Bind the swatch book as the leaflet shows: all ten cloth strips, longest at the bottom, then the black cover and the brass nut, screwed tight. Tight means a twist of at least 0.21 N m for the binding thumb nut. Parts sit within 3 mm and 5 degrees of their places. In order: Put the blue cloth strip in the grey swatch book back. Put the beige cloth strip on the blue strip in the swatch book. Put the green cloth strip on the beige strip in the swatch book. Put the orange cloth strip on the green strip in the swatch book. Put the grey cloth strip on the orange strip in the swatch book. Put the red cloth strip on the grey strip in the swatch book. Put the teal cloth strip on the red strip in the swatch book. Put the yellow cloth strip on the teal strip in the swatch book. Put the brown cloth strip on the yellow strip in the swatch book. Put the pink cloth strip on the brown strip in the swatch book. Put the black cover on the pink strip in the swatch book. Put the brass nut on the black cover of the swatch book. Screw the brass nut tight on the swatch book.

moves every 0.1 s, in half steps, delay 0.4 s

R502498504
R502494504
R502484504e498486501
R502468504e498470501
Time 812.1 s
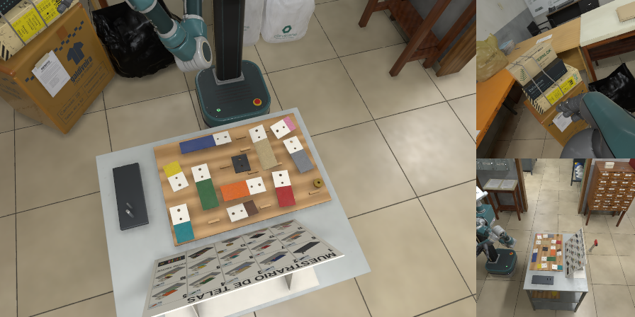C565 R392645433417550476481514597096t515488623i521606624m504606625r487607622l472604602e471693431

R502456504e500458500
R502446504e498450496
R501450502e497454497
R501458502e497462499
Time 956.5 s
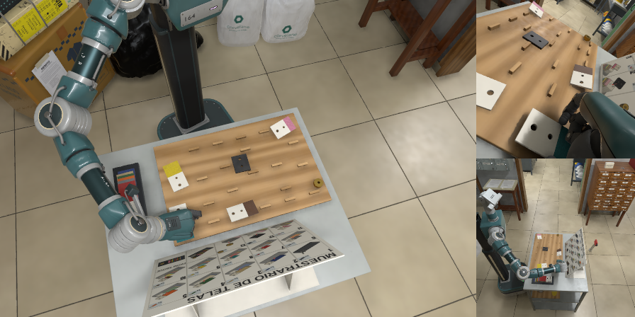C565 R465730308496599514596500528028t517518607i516577608m506544571r490541563l479539557e399670357

R502494504t500506498m500500497r500500497l500500498
hold
Rm500500497r499501498l500501498
R499494503t500507498i501492498m500501498
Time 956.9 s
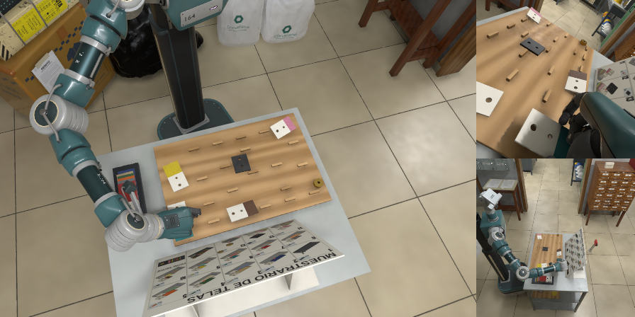C565 R465725308496599514596500528028t516518607i516577608m506544567r491540560l479539555e398668356

R499470503497496499500t500510497i502489496l500501499
R502444504495490498500t500511497i502488496r500501499l500501499
R498442505489472496500m500500499
R494456507486454493500r500502499l500501499
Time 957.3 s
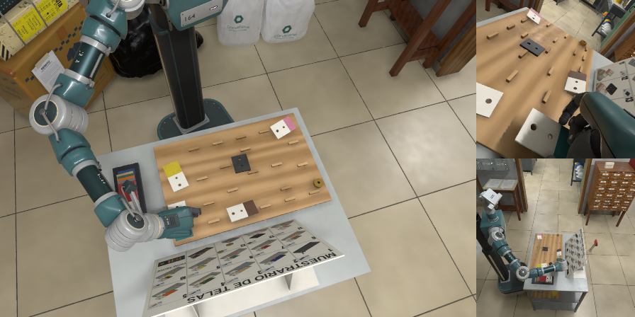C565 R465725308496599514596500528028t516518607i516577608m506544564r490541557l479540552e398668356

R491468509486448493500
R484476509487446495500
R479482512485446496500
R475486513484446498500
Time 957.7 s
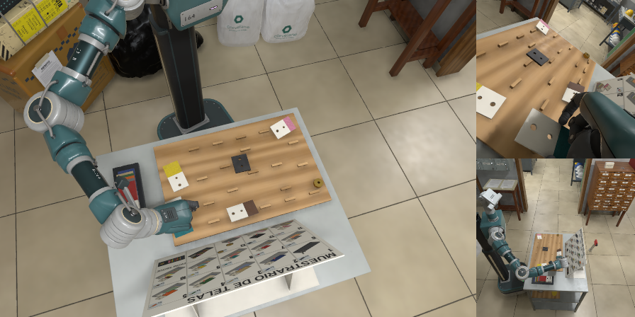C565 R464714308498600506588499547028t517518607i516577608m506545563r490542556l478541551e397664355

R474488516484446503500
R475490513485446505500
R477492513487444506500
R475494513488444508500
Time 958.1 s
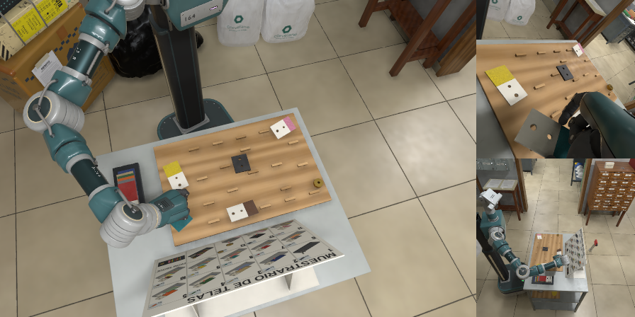C565 R460710310501600493562505578028t517518607i516577608m506545563r490543556l478542551e398662354

R475496513487446510500
R474496512487446510500
R474496512491446513500e493478499
R474498512493446514500e495464494
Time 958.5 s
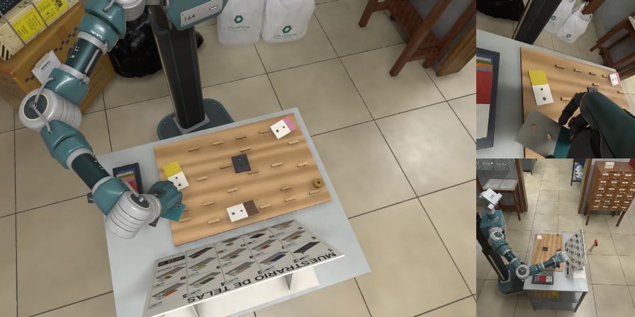C565 R454709312502598483524516596028t517518607i516577608m506545563r490543556l478542551e397660354

R474498512496446515500e497462493
R474498512498446516500e498468495
R476498511498446516500e497472497
R476498511500446515500e497470497
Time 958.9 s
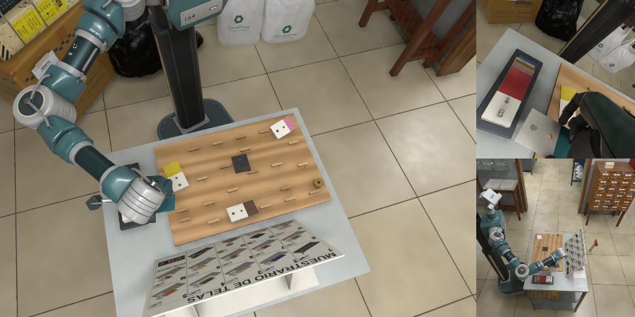C565 R448709314502597475477525594028t517518607i516577608m506545563r490543556l478542551e395655353

R474498512503446516500e494474501
R474500512505446515500e494472501
R476502511507446515500
R476500511508446514500
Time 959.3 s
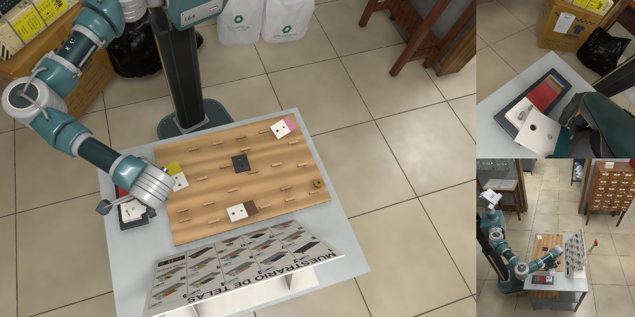C565 R443709316502597475442521579028t517518607i516577608m506545563r490543556l478542551e394648353

R474502512508446512500
R474504510508446512500
R474504512507446510500
R476506511506446508500
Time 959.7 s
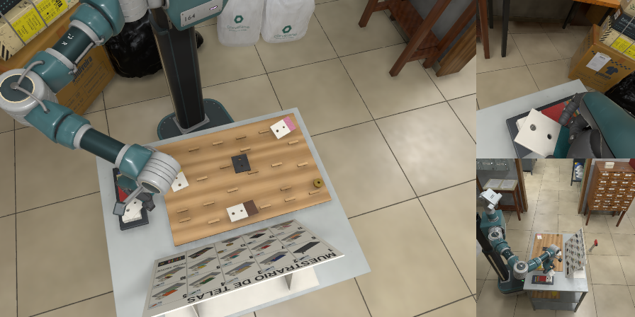C565 R437709318501598480413511549028t517518607i516577608m506545563r490543556l478542551e392644354

R476510511506446508500
R478512510506448508500
R484516507502456505500
R490518507502466504500
